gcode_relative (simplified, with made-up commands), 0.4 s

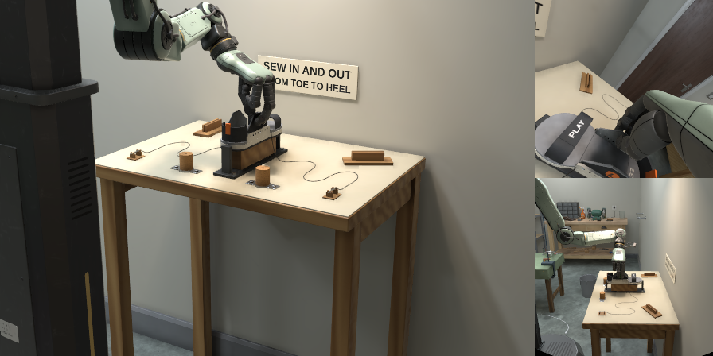R 573 12 924, -3 -10 -99, 2 -99 10, 0, tips 19 47 148, 31 62 149, 7 64 149, -13 52 67. Base. Camera -889 -977 1380, 79 52 -33, 55 -83 1

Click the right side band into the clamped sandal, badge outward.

G91 G1 X0.1 Y-1.8 Z-8.4 A2.5 B0.1 C-0.1 S0.0
M100 (thumb) 0.0 1.5 -0.5
M100 (index) -0.3 -1.6 -0.7
M100 (middle) 0.0 -1.0 0.0
